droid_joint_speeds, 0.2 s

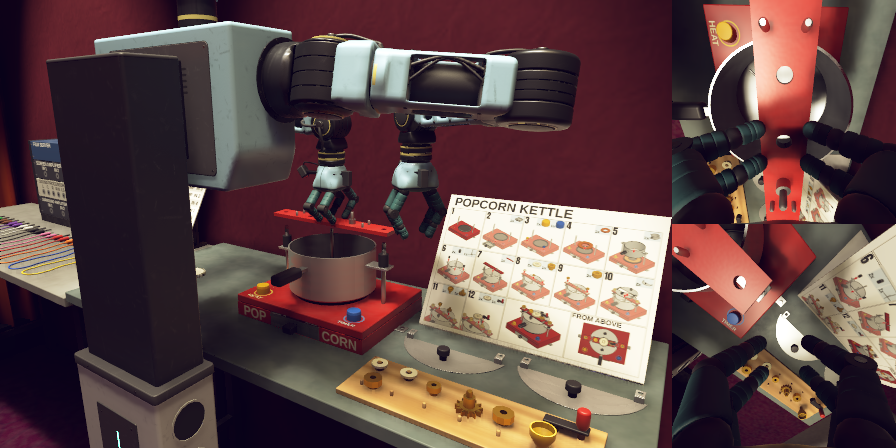R joints 78 75 -89 135 80 -85 106, 343 -246 1052, 0 0 -100, 70 -71 0, 34, tips 19 -25 131, 19 25 131, -19 25 131, -19 -25 131. L joints 81 13 -95 103 -101 86 91, 368 -31 1028, 1 1 -100, 100 0 1, 30, tips 19 23 109, 19 -23 110, -19 -23 110, -19 23 110. Torso joints 839. Base. Camera -501 -656 1301, 79 56 -25, 57 -82 -1

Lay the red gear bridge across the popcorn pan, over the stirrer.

[0.00, 0.01, 0.00, 0.00, 0.00, 0.00, 0.00, 0.70, 0.000, 0.000, 0.000, 0.000, 0.000, 0.000, 0.000, 0.000, 0.000, 0.000, 0.000, 0.000, -0.01, -0.02, -0.01, -0.02, -0.01, -0.01, 0.00, 0.86, 0.000, 0.000, 0.000, 0.000, 0.000, 0.000, 0.000, 0.000, 0.000, 0.000, 0.000, 0.000, 0.000, 0.000, 0.000, 0.00]
